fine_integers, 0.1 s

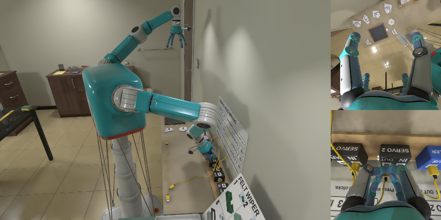R 464 -321 76, 47 -24 -85, 84 42 35, 9, tips 0 -5 119, 4 0 118, 0 17 124, -16 0 124. L 530 217 652, 0 0 -100, 0 -100 0, 126, tips 0 73 123, 73 0 123, 0 -73 123, -73 0 123. Base. Camera -162 -1034 868, 38 81 -45, 90 -44 -4
46449,-32124,7581,14419,21430,890,937,0,-531,11894,375,0,11799,0,1746,12359,-1620,0,12384,52993,21720,65156,31411,10,-25,12610,0,7272,12312,7281,0,12308,0,-7280,12308,-7280,0,12308,0,0,0

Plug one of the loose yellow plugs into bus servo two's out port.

46495,-32078,7087,14417,21441,900,0,0,1320,10442,-2197,0,9451,0,-2318,8995,2408,0,8935,53003,21736,65146,31409,7,-10,12610,0,7273,12311,7281,0,12307,0,-7281,12308,-7281,0,12308,2,-3,5
